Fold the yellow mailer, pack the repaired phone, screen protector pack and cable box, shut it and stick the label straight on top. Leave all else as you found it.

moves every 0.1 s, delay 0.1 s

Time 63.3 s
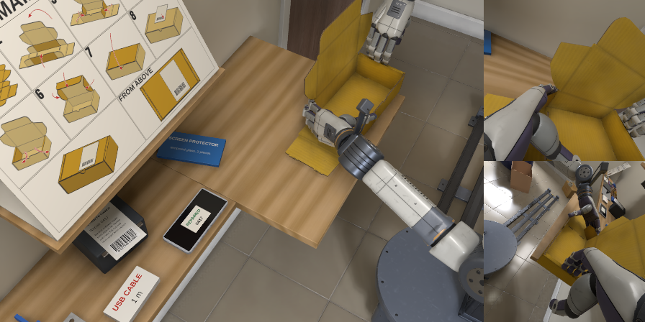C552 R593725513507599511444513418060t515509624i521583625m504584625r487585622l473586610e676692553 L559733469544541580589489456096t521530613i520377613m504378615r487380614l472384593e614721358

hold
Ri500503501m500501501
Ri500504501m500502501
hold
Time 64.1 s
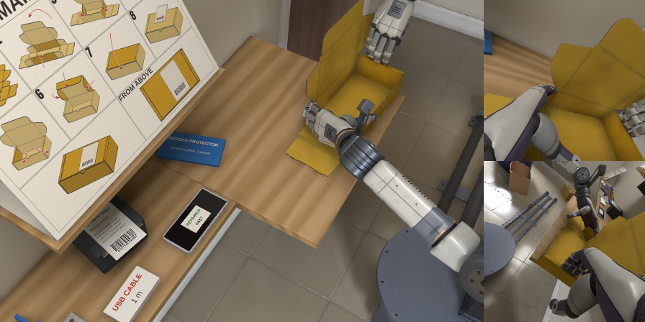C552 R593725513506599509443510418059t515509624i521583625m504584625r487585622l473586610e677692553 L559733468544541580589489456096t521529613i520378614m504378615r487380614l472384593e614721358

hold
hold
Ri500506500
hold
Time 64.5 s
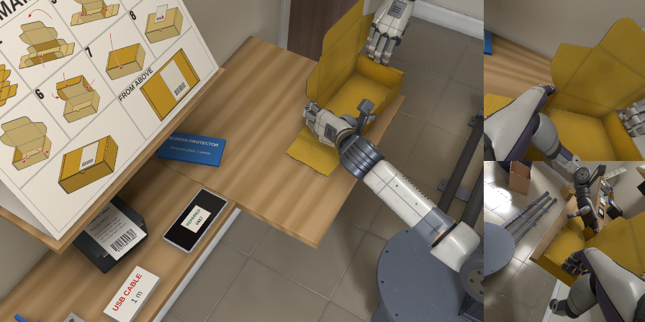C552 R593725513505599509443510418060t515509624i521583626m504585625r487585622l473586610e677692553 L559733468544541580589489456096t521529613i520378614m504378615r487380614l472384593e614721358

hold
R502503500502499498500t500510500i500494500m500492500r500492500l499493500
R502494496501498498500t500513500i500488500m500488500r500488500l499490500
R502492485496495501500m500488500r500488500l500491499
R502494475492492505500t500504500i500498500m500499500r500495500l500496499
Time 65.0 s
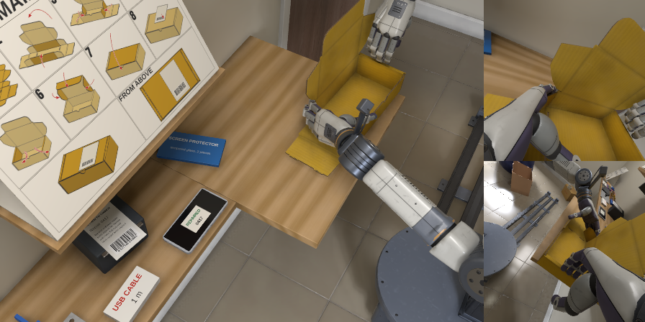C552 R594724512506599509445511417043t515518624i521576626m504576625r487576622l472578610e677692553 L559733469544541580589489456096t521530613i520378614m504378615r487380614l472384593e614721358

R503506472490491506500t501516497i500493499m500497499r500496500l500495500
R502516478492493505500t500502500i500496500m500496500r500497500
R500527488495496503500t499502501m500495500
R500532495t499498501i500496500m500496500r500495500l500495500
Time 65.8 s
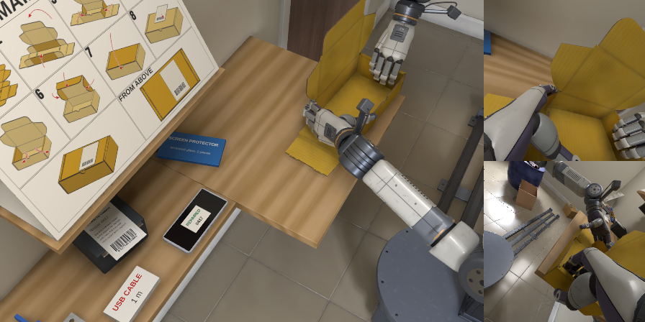C552 R594737501498600496454496411022t515528624i521565625m504566625r487565622l473567610e681699548 L559733469545541579589488456096t521529613i521378614m504378615r487380614l472384593e614721358

R499513501m500495500r500495500l500494500 L491492500494508490500i500499499m500499499r500496497l499496496
Rt500499500i500495500m500495500r500495500l500494500 L485494490495506493500
R500501499i500495500m500495500r500495500l500494500 L480497481t499501499r500496497
Ri500495500m500495500r500495500l500494500 L479500477
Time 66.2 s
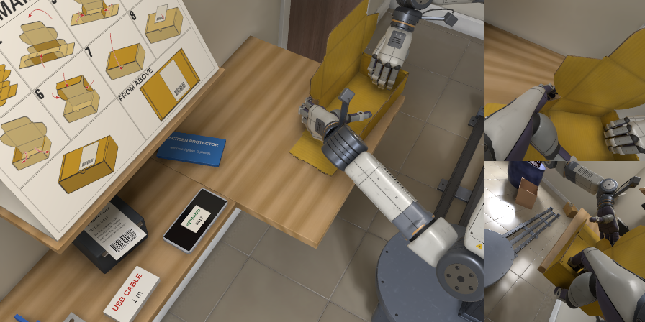C552 R594742502498600497454496411014t515530624i521559625m504560625r487559622l473560610e682700546 L555730467556541572582475449096t515529613i521378613m504377615r487377612l471381591e603721359

Ri500495500m500495500r500495500l500494500 L485500484
Ri500495500m500495500r500495500
Ri500495500m500495500r500496500
Rt500505499i500498499m500500499r500495500l500498500
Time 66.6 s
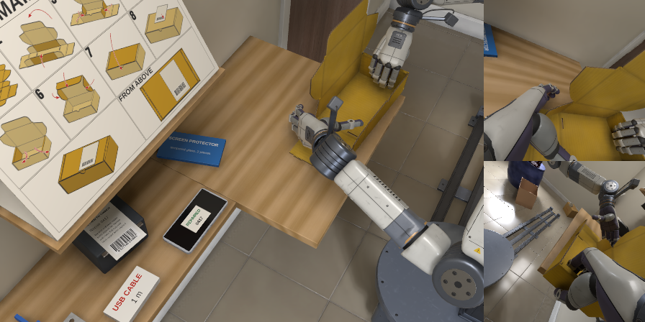C552 R594741501498600497454496411011t515528624i521554626m504554625r487553622l472553610e682700546 L550730462557541571582475449096t515530612i521377613m504377615r487376611l471381591e600718355

Rt501519495i499492496m500498498
Rt503532488i498486492m500495496
Rt504535484i498481490m500492496
Ri499479489r501495497
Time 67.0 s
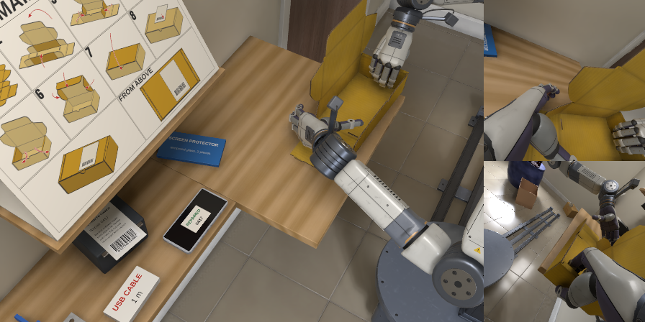C552 R594742501498600497454496411004t515534623i519554625m504552624r487550622l473552610e682700546 L551730462557541571582475449096t515530612i521377613m504377615r487376611l471381591e600718355

Rt505532485i500477489m501491496r502492496l500498500
R497500503500496500500t504532485 L503501497500496500500
R491500509500489500500r501494497 L508501492500489500500
R488500511500487500500t503533484 L510501491500487500500
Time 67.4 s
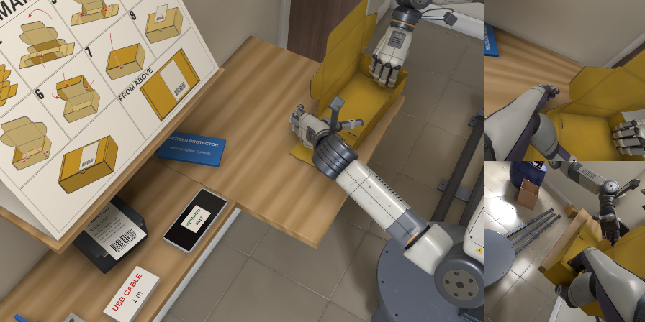C552 R594742502498600497457496410003t516534624i522553625m504551624r488548621l472550610e681700546 L551730462554541573584475452096t515530612i521377613m504377615r487376611l471381591e600718355

L506500494
hold
hold
hold
B500503500
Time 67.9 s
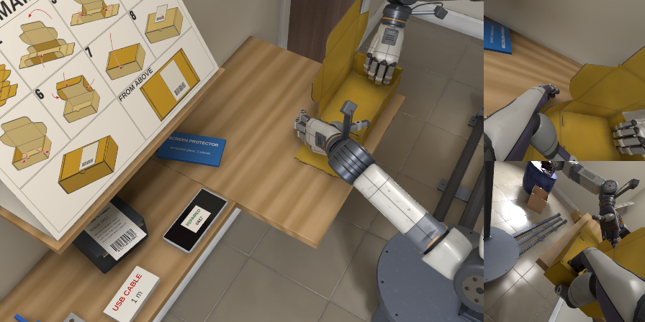C552 R591742505499600496466496406003t516534624i522553625m504551624r487548621l473550610e676699547 L553730460547541578588475460096t515530612i521377613m504377615r487376611l471381591e609719353

B500512500
B500526500
B500540500
B500551500
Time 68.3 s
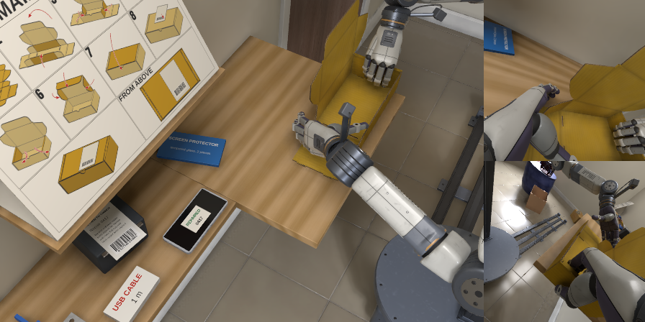C552 R589742501498600496466496406003t516534624i522553625m504551624r487548621l473550610e673699543 L551730457547542578588475460096t515530612i521377613m504377615r487376611l471381591e606719349

B500559500
Rt501533484 B500564500
R500500501 B500566499
B500564499
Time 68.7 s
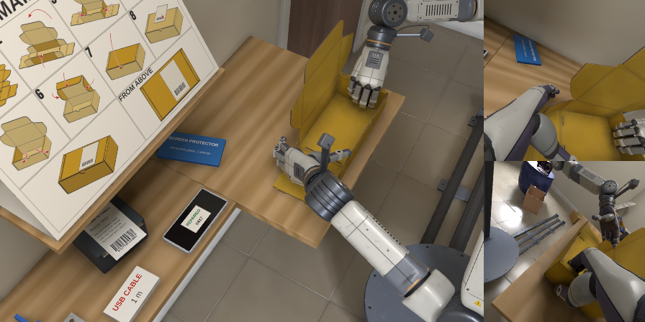C552 R577742481499600496466496406003t516534624i522553625m504551624r487548621l473550610e661699523 L538731436547541578588475460096t515530612i521377613m504377615r487376611l471381591e594719329

B500559500
B500552500
B500542500
B500529500
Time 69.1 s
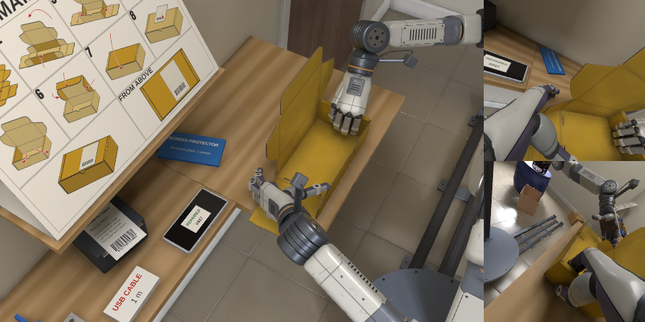C552 R563742459499600497466496406003t516534624i522553625m504551624r487548621l473550610e648699502 L525731414547541578588475460096t515530612i521377613m504377615r487376611l471381591e581719308

B500515500
hold
hold
hold
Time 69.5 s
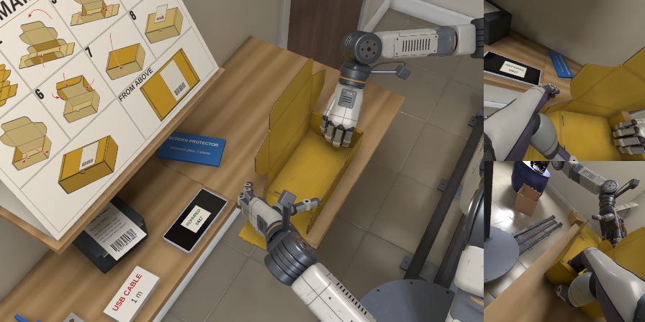C552 R559742452499600497465497406003t516534624i522553625m504551624r487548621l473550610e644699495 L521731407547541578588475460096t515530612i521377613m504377615r487376611l471381591e577719301

hold
hold
Rt499522492i498485494m500494497r501497499 B500500500
Rt500507498i499495498m500498499r500499500
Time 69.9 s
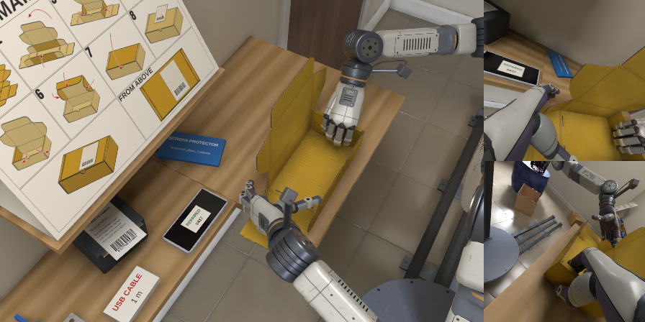C552 R560742453499600496465496406003t516534624i522553625m504551624r487548621l473550610e644699495 L521731408547541578588475460096t515530612i521377613m504377615r487376611l471381591e577719301

Rt500499500i500501500m500501500r500501500l500501500
Rt500497500i501503500m500504500r500501499l500504500
Rt500496500i501504500m500507500r500507500l500506500
Rt500484500i500519500m500518501r499525500l499523500
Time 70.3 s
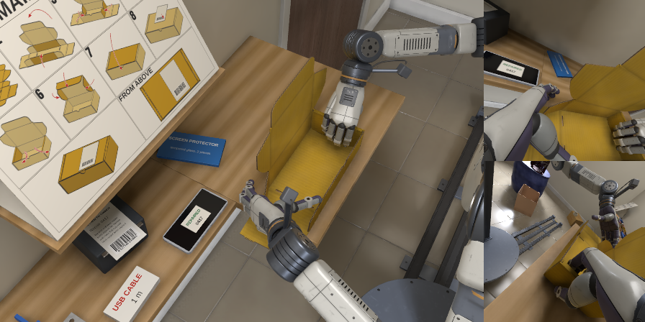C552 R560742453499600496465496406007t516531624i521555626m504553624r487549621l473551610e644699495 L521731408547541578588475460096t515530612i521377613m504377615r487376611l471381591e577719301

Rt499471499i500532499m500528501r498532501l500526501
Rt499465500i499533501m500532502r499541500l498537497
Rt500472499i500532499m500532501r501536500l500529495
Rt500485499i500519499r502525499l500520494
